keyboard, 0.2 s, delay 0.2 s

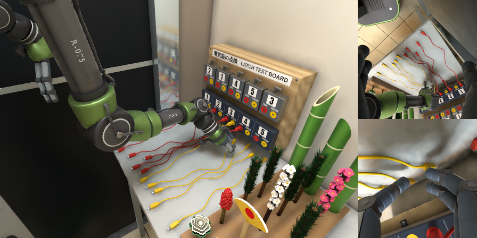R 217 552 642, 63 67 40, -24 -31 92, 22, tips 0 -20 146, 12 19 146, -12 19 147. L -344 257 573, 21 97 9, 21 -14 97, 126, tips 0 75 145, 12 -74 147, -12 -74 147. Base. Camera 1370, 0 56 83, 100 0 0

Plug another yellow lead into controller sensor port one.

R> d10 f6 s10 k5 q12 l4 x1 middle 0 0 -1
